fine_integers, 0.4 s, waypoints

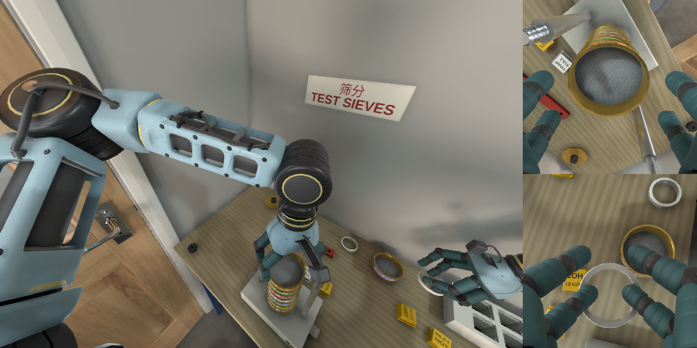R 429 -342 133, 12 60 -79, 98 -19 0, 27, tips 19 -22 131, 19 21 131, -19 18 130, -19 -18 130. L 320 14 247, 0 0 -100, -52 86 1, 85, tips 19 51 131, 19 -51 131, -19 -51 131, -19 51 131. Base. Camera 137 20 601, 77 20 -61, 25 -97 0
42865,-34235,13327,-20337,-16707,-6979,2713,1857,-2186,13110,1857,2147,13111,-1857,1821,13023,-1857,-1819,13012,31991,1396,24740,8419,-30227,-66,8548,1910,5062,13099,1857,-5106,13087,-1857,-5092,13085,-1857,5070,13111,0,0,0

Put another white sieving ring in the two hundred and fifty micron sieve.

41985,-31451,15700,-19377,-17536,-6637,2736,1857,-2208,13103,1857,2155,13106,-1857,4367,13327,-1857,-4374,13320,32292,1560,28219,8420,-30224,-60,8558,1905,5160,13094,1857,-5079,13089,-1857,-5096,13090,-1857,5150,13103,-4,4,2
